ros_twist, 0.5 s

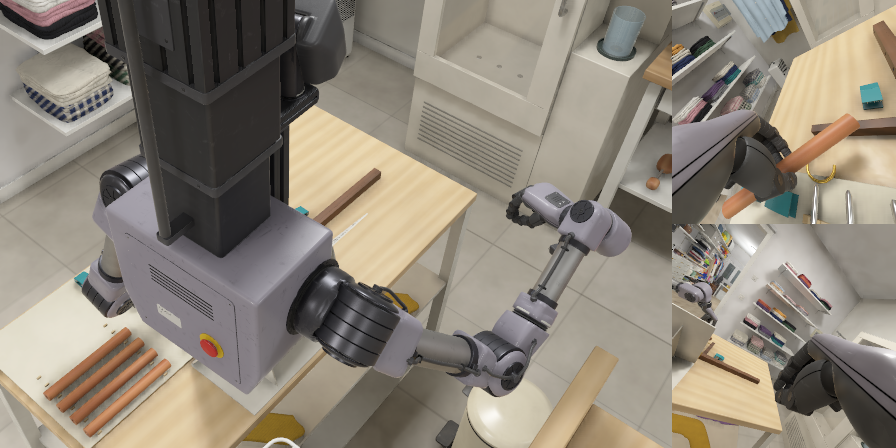R 603 -250 1143, 17 47 -87, 29 81 50, 0, tips 13 42 124, 21 52 125, 5 51 125, -12 41 60, -27 38 55. L 416 413 881, 0 1 -100, -82 -57 0, 18, tips 15 -32 124, 22 -65 125, 5 -64 125, -12 -43 56, -28 -40 51. Base. Camera -513 -528 2231, 58 37 -73, 59 -81 5

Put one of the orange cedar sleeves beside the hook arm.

right_twist: {linear: {x: 0.000, y: 0.000, z: 0.000}, angular: {x: 0.00, y: 0.00, z: 0.00}}
right_gripper: {position: 0.000}
right_thumb: {thumb_x: 0.000, thumb_y: 0.000, thumb_z: 0.000}
right_index: {index_x: 0.000, index_y: 0.000, index_z: 0.000}
right_middle: {middle_x: 0.000, middle_y: 0.000, middle_z: 0.000}
right_ring: {ring_x: 0.000, ring_y: 0.000, ring_z: 0.000}
right_little: {little_x: 0.000, little_y: 0.000, little_z: 0.000}
left_twist: {linear: {x: 0.000, y: 0.000, z: 0.000}, angular: {x: 0.00, y: 0.00, z: 0.00}}
left_gripper: {position: 0.003}
left_thumb: {thumb_x: 0.001, thumb_y: 0.004, thumb_z: 0.002}
left_index: {index_x: 0.002, index_y: -0.004, index_z: 0.000}
left_middle: {middle_x: 0.000, middle_y: -0.002, middle_z: 0.000}
left_ring: {ring_x: 0.000, ring_y: 0.000, ring_z: 0.000}
left_little: {little_x: 0.000, little_y: 0.000, little_z: 0.000}
cmd_vel: {linear: {x: 0.051, y: -0.002}, angular: {z: -0.073}}
